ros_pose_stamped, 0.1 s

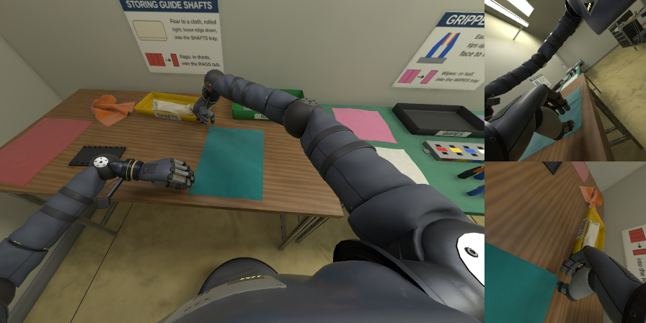R 726 -26 898, 15 -25 -96, 52 84 -14, 19, tips 15 30 124, 21 64 125, 4 64 125, -13 64 122, -28 64 109. L 424 89 893, -9 -58 -81, 23 78 -58, 19, tips 15 -30 124, 21 -64 125, 4 -64 125, -13 -63 122, -27 -65 109. Base. Head -15 52. Camera 123 -19 1358, 59 -16 -79, -26 -97 0
right_pose: {position: {x: 0.7260, y: -0.0255, z: 0.8983}, orientation: {x: 0.263, y: 0.953, z: -0.103, w: 0.109}}
right_gripper: {position: 0.0186}
right_thumb: {thumb_x: 0.0153, thumb_y: 0.0302, thumb_z: 0.1242}
right_index: {index_x: 0.0213, index_y: 0.0642, index_z: 0.1255}
right_middle: {middle_x: 0.0036, middle_y: 0.0636, middle_z: 0.1251}
right_ring: {ring_x: -0.0128, ring_y: 0.0635, ring_z: 0.1216}
right_little: {little_x: -0.0280, little_y: 0.0641, little_z: 0.1093}
left_pose: {position: {x: 0.4237, y: 0.0894, z: 0.8932}, orientation: {x: -0.125, y: -0.943, z: 0.310, w: 0.005}}
left_gripper: {position: 0.0186}
left_thumb: {thumb_x: 0.0153, thumb_y: -0.0301, thumb_z: 0.1239}
left_index: {index_x: 0.0208, index_y: -0.0638, index_z: 0.1251}
left_middle: {middle_x: 0.0042, middle_y: -0.0636, middle_z: 0.1251}
left_ring: {ring_x: -0.0126, ring_y: -0.0633, ring_z: 0.1219}
left_little: {little_x: -0.0274, little_y: -0.0650, little_z: 0.1095}
base: {forward: 0.0000, left: 0.0000, turn_left: 0.000}
head: {pan: -0.261, tilt: 0.909}

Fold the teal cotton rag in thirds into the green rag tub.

right_pose: {position: {x: 0.7175, y: -0.0330, z: 0.9229}, orientation: {x: 0.290, y: 0.948, z: -0.089, w: 0.097}}
right_gripper: {position: 0.0256}
right_thumb: {thumb_x: 0.0153, thumb_y: 0.0272, thumb_z: 0.1242}
right_index: {index_x: 0.0213, index_y: 0.0662, index_z: 0.1255}
right_middle: {middle_x: 0.0036, middle_y: 0.0666, middle_z: 0.1251}
right_ring: {ring_x: -0.0128, ring_y: 0.0665, ring_z: 0.1216}
right_little: {little_x: -0.0278, little_y: 0.0690, little_z: 0.1093}
left_pose: {position: {x: 0.4290, y: 0.0925, z: 0.9132}, orientation: {x: -0.101, y: -0.958, z: 0.267, w: 0.000}}
left_gripper: {position: 0.0275}
left_thumb: {thumb_x: 0.0153, thumb_y: -0.0261, thumb_z: 0.1239}
left_index: {index_x: 0.0208, index_y: -0.0668, index_z: 0.1251}
left_middle: {middle_x: 0.0042, middle_y: -0.0676, middle_z: 0.1251}
left_ring: {ring_x: -0.0126, ring_y: -0.0683, ring_z: 0.1219}
left_little: {little_x: -0.0267, little_y: -0.0702, little_z: 0.1097}
head: {pan: -0.262, tilt: 0.906}
